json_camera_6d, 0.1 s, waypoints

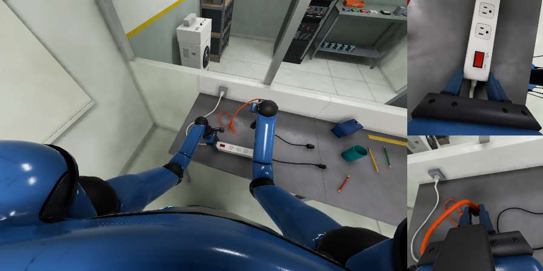R 298 -152 764, 18 -21 96, 97 22 -14, 21. L 88 64 903, 45 59 67, -27 80 -53, 52. Base. Camera 810, 0 -55 -83
{"right": {"position": [0.298, -0.152, 0.764], "rotation": [0.180, -0.954, -0.239, 0.966, 0.217, -0.139], "gripper": 0.021}, "left": {"position": [0.088, 0.064, 0.903], "rotation": [0.852, -0.062, -0.520, -0.266, 0.803, -0.532], "gripper": 0.052}, "base": [0.000, 0.000, 0.000]}

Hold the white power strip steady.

{"right": {"position": [0.290, -0.126, 0.773], "rotation": [0.150, -0.955, -0.257, 0.976, 0.185, -0.117], "gripper": 0.000}, "left": {"position": [0.087, 0.063, 0.902], "rotation": [0.849, -0.063, -0.525, -0.266, 0.807, -0.528], "gripper": 0.042}, "base": [0.000, 0.001, 0.000]}
